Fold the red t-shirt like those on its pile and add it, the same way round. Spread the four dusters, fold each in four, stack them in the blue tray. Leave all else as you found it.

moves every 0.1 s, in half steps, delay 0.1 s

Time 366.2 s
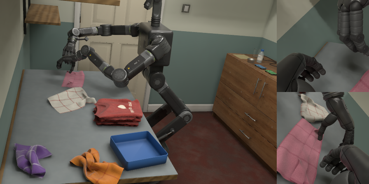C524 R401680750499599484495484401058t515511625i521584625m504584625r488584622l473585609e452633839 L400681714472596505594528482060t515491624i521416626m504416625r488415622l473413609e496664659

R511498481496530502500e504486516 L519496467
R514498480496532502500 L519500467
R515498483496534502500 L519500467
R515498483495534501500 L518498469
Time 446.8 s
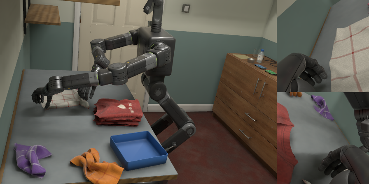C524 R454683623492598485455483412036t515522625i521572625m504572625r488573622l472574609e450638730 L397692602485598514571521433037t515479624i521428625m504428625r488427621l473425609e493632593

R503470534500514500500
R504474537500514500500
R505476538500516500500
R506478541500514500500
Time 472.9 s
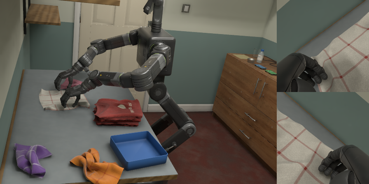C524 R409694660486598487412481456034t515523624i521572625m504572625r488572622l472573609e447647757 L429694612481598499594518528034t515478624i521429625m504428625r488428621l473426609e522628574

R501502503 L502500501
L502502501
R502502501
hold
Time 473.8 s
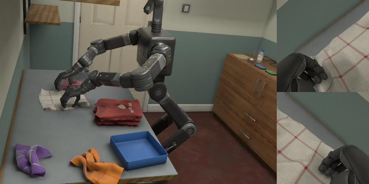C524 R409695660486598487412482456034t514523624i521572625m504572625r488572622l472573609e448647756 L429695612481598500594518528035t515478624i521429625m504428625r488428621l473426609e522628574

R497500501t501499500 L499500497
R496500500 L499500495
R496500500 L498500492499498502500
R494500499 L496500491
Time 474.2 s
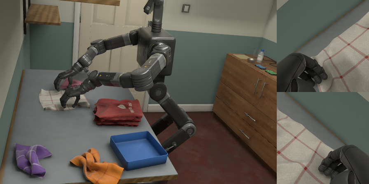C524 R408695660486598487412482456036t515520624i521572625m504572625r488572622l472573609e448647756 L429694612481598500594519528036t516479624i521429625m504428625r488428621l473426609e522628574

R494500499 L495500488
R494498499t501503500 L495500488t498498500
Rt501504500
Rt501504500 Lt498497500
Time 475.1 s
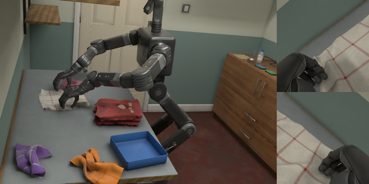C524 R407695659486598487412481456032t516524624i521572625m504572625r488572622l472573609e448647755 L428694610481598499594519528035t515478625i521429625m504428625r488428621l473426609e522628573

Rt499498500
R499500502502500497500 L500502500500500496500
R497500501505500491500 L498502499502500489500
R497500501507500488500 L498504499504502486500
R497502501508500486500 L497504498505500484500t498498499
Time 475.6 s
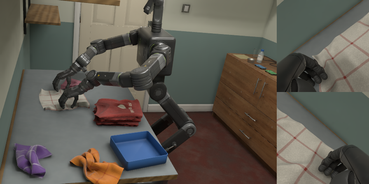C524 R407695659491599490411487455033t515523624i521572625m504572625r488572622l472573609e447646754 L428695610487599501595512528034t515477625i521429625m504428625r488428621l473426609e521627574

R499502502506500485500t499498500 L498504499505500484500
R499500502506502485500 L498502499504500486500
R499500502505502491500 L500502500503500490500t498499499
Rt499498500 L500500500500500496500
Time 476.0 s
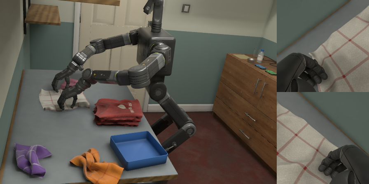C524 R407696659500600494410498456034t515523624i521572625m504572625r488572622l472573609e447644751 L427696610496600505596502529033t515477624i521429625m504428625r488428621l473426609e518625575

hold
Lt499500500
Rt500499500
Lt501501501
R502500501 L502500501t502502501
R502502501 L502502501
R502504501 L501504503
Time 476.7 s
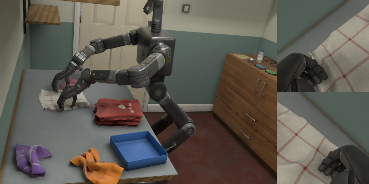C524 R407696659500600495410498456035t515522624i521572625m504572625r488572622l472573609e447644750 L427696609497600504596502528033t514476624i521429625m504429625r488428621l473426609e518625575

R502506501
Lt502503500
Rt501500501 L502506504
hold
Lt502503501
hold
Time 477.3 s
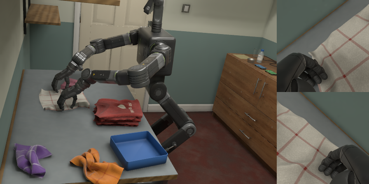C524 R407696659500600495410498456034t514522625i521572625m504572625r488572622l472573609e447644750 L427696610497600504596502528033t514476624i521429625m504429625r488428621l473426609e518625575

Lt503504501
Rt502502500m500498500r500499500l500499500 Lt502502501i500501500m500500501r500501500l500501500
Rt501504499m500499499r500495500l500496500 Lt502498500i500502500m500501500r500506500l500506500
Rt502509498i500497500m500498499 L502504504t502492498i500505499m500502499
R501504503t502515497i500494499m500497499l501496500 Lt502488498i500506499m500503499l500505500
Rt502517497i500493499 Lm500504499r500502500
R499504502t502517496i500493499m500496500r500499500 L499504502t502487497i499505499m500504499
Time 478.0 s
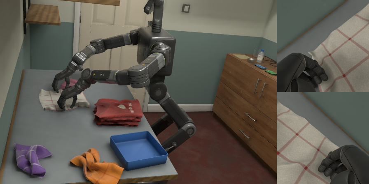C524 R407696659501600495410498456023t515530623i521567624m504569624r488567621l472569609e447644750 L428696610497600504596502528023t515470623i521434624m504430624r488434621l472432609e518626575

R501504503t501509498m500496500r500497500l500498500 Lt501492498m500505500r500502500l500502500
Rt500501500i500498500r500496500l500497500 Lt500498500i500501500r500503500l500503500
R504504505t499495502i500500501r500496500l500496500 L504504505t499503502m500502501
R502506504t499494502i500501500 Lt499505502i500498501r500502500l500502500
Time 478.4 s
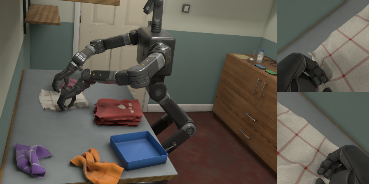C524 R406696659500600494410497456009t516541621i521563624m504566624r488564622l473566609e447644750 L427696609496600504596502528013t516463622i521437624m504433625r488437621l472435609e518626575

Rt499494502i500501501r500498500l500498500 Lt499504501i500499501m500502500r500502500l500502500
Rt500496501i500502500 Lt499504501l500502500
R504508505t500496501m500499501l500499500 L505506503t499504501
Rt500495501r500501500l500500501 Lt500505501i500499500r500499500l500499500
Rt500493502r500503500l500502500 Lr500497500l500497500
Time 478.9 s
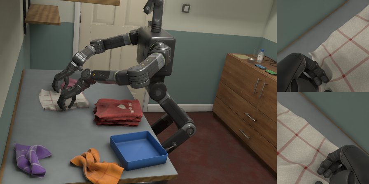C524 R406696659499600494410497456014t516536622i521565625m504566624r488561621l473563609e447645750 L427696609496600504596503528016t516466623i521436625m504433625r488439621l472437609e518626575

Rt499493502i500500501m500500501r500504500l500504500 Lt499506502i500498501m500502501r500496500l500495500
R504508505t499494502i500501501r500502500l500502500 Lt499504502i500500501m500500501r500498500l500498500
Rt500497501i500501500r500498500l500499500 Lt500503501i500499500r500501500l500501500
R504506505t500504499i500497499m500498500l500497500 Lt500495499i500504499m500502500r500504500l500504500
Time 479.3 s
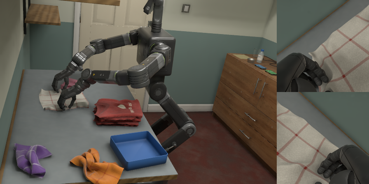C524 R406696659499600494410497456015t516535623i521566625m504565625r488564622l472566609e447644750 L427696609496600504596503528017t516466624i521436625m504433625r488436621l472434609e518626575

Rt501510497i500493498m500497499r500497500 Lt501490497i500507498m500504499r500504500l500504500
R504508505t501511497m500496499
Rt501510496i500494498m500495499l500499500 Lt501488496i500506498m500505499
Lm500505499
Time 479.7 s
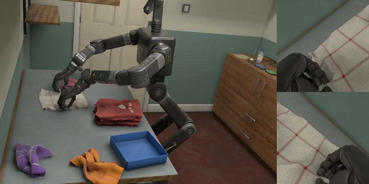C524 R406696659499600494411497456005t516543621i521560624m504565624r488561622l472563609e447645750 L427696609496600504596503528005t516458621i521441624m504433625r488440621l472438609e518626575

Rt500507498i500496499r500499500l500499500 Li500504499m500505499r500501500
Rt500505498 Lt500494498i500505499m500505499l500501500
Lm500505499
Rt500506498i500495499m500494499r500499500l500499500 Lm500505499r500501500l501502500
L504508505t501493497i499506498m500505499
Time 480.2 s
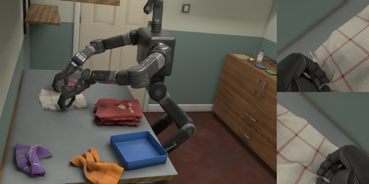C524 R406696659499600494411497456002t516545621i521560624m504564625r488560622l472562609e447645750 L427696609496600504596503528002t516456621i521441624m504436624r488441621l473440609e518626575

Lr500501500
Rr500499500l500499500 L505506503
Li500506498
Rr500499500
hold
Rm500494499
Lr500501500
hold
Rt500507497i499494498r500499500l500499500
hold
R504508505
R504506505 L505504503
R504504505 L505502503
hold
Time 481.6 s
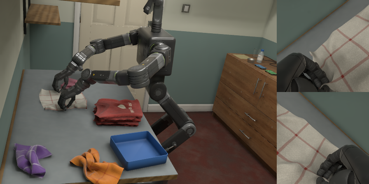C524 R406696659499600494411497455002t516545621i521560624m504563625r488558622l472560609e447644750 L427696609496600504596502528001t516455621i521441624m504438624r488443621l473440609e518626575

R504502505 L504500505i500507498m500503500l500501500
R504500505 L502498504
L502496504
R502498504 L502494504t500492497r500501500
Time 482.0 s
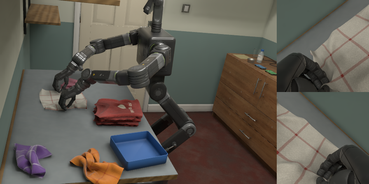C524 R407696659500600494410497456001t516545621i520560624m504562625r488558622l472560609e447644750 L427696610497600504596502529000t516456621i521441624m504441624r488443621l473441609e518626575

R502496504 L502494504m500501500l500501500
R505492503 L503490502i499508498
R507486504r500499500 L507486504m500501500r500501500
R511480504m500497499 L510480503t501492497l500501500
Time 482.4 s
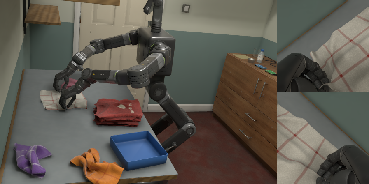C524 R407695659500600495410498456000t516545621i520560624m504560624r488558622l472560609e447644751 L428695610497600504596502529000t516455621i521442625m504442624r488444621l473442609e518625575

R514478508t501507498 L511478504t501491497i500508497m500501500r500501500
R515478506 L512478503
R512480507i500493498l500499500 L513480505i500509497m500501499r500501500l500501500
R510484506t501508497m500496499r500499500 L511484504t501491496m500502499
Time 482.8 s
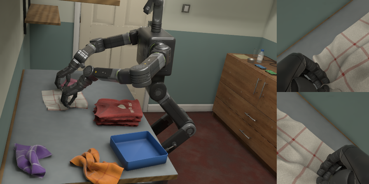C524 R410691660500600494410497456000t516545621i521560624m504560625r488557622l472560609e446643752 L430691610497600504596502529000t516455621i522442625m504442624r488445621l473443609e521624574

R507490504
Ri500492498 Lm500501500
Rl500499500
hold
Rt500509496m501496498r500499500
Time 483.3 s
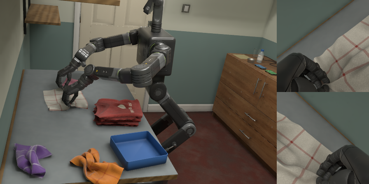C524 R410690660500600495410498456000t517545621i521560625m504559625r488556622l472558609e446642753 L431690610497600504596502529000t516454621i522442625m504443623r488445621l473443609e521623573

Ri499492497 Lr500501500
R502498504 Ll500501500
R506494506 L505492503
R510488506 L510486503
R515482506 L515482502
R518480508 L517480503
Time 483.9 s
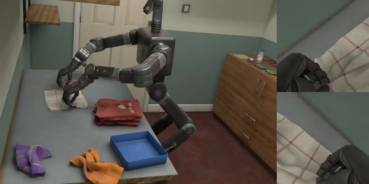C524 R412689661500600495410498456000t516545621i520560625m504559625r488555622l472558609e446642753 L432688610497600504596502529000t516454621i522442625m504443623r488446621l473444609e522623573

R519478511 L517476503
R519476511 L517474503
R522474510500498500500 L519474504
R523472509e497484510 L519474504499500502500
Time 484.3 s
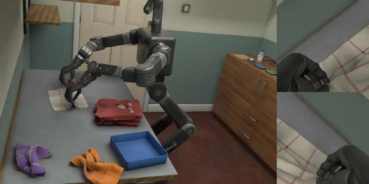C524 R415685663500600495410497456000t516545621i520560625m504559625r488555622l472558609e445641755 L435684610497600504596502529000t516454621i522442625m504443623r488446621l473444609e525621572

R523470509e495484509 L519472507
R522470510500502500500e496486507 L519470507500502500500
R523472512e497490505 L520470505
R523468509500504500500e496488502 L518468506500502500500
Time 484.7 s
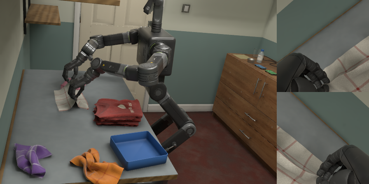C524 R420678664500600494410497456000t516545621i520560625m504559625r488555622l472558609e445638758 L439678611496600504596502528000t516454621i522442625m504443623r488446621l473444609e529619571

R523470509500504500500e497488501 L519470507500502500500
R521470508499504497500 L519470507
R521470508501504498500 L518470506500502500500
R521474508501504498500 L517472507
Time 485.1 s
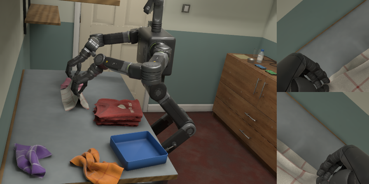C524 R424673665500600494409498458000t516545621i520560625m504559625r488555622l472558609e444636758 L442673612496600504596503527000t516454621i522442625m504443623r488446621l473444609e532618570

R518474506 L515474506501502498500
R515474506500502500500 L514474508
R515478506500502500500 L512476507500502500500
R516480505501502498500 L510480506
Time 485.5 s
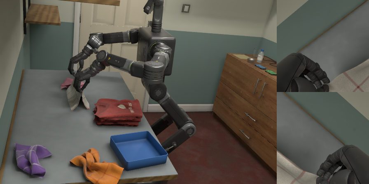C524 R428668666500600494408498460000t516545621i520560625m504559625r488555622l472558609e444634757 L445668613497600505597502526000t516454621i522442625m504443623r488446621l473444609e535616569

R510486503501502498500 L507486504
hold
hold
hold
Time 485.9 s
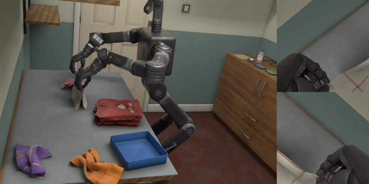C524 R429666666501600495408499461000t516545621i520560625m504559625r488555622l472558609e443633757 L446666613497600505597502525000t516454621i522442625m504443623r488446621l473444609e535616569

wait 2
R501494503499504502500 L500494500500502500500
R497492501499506502500 L497488498498504499500
R496490500499508502500 L493486496498504499500
R493490500500510500500 L489486496500506500500
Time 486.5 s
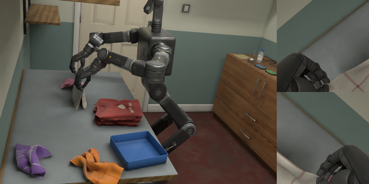C524 R428666666500600495407498463000t516545621i520560625m504559625r488555622l472558609e443633756 L446665613497600505597502524000t516454621i522442625m504443623r488446621l473444609e535615569

R490492501500510500500 L487490495500506500500
R489494498500508500500 L485492494
R488496497 L482496494500502500500e486492504
R486498496 L478498494
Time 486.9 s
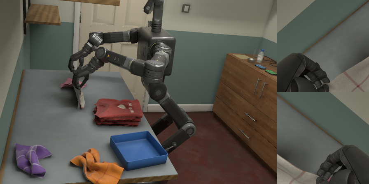C524 R426665666500600495405498469000t516545621i520560625m504559625r488555622l472558609e443632754 L442664611498600505598501521000t516454621i522442625m504443623r488446621l473444609e533614570

R485500498 L478498494
R485500498 L478498494
R485502498 L480500495
R488502497 L483502497
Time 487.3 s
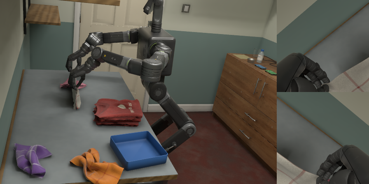C524 R422665665500600495405498469000t516545621i520560625m504559625r488555622l472558609e443632753 L438664609498600505598501520000t516454621i522442625m504443623r488446621l473444609e530614570

L489500498
hold
hold
R501498503
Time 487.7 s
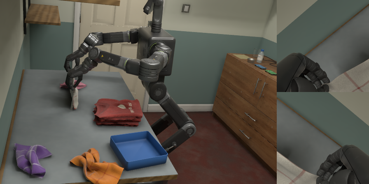C524 R421665664500600495405498469000t516545621i520560625m504559625r488555622l472558609e443632753 L435664609498600505598501520000t516454621i522442625m504443623r488446621l473444609e529614571

hold
hold
hold
hold
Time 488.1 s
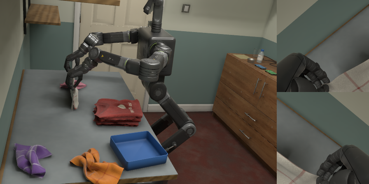C524 R421665664500600495405498469000t516545621i520560625m504559625r488555622l472558609e443632753 L436664609498600505598501520000t516454621i522442625m504443623r488446621l473444609e529614571

hold
hold
R496502500e499494497 L496502500
R489508498500502500500 L488508497
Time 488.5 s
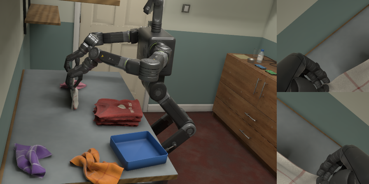C524 R421666664500600495405498469000t516545621i520560625m504559625r488555622l472558609e443632753 L435664609498600505598501520000t516454621i522442625m504443623r488446621l473444609e529614571

R485510498 L480514498498502499500
R483514497498502499500 L479514497
R480516495 L479516497500502500500
R480516495501502498500 L477516496
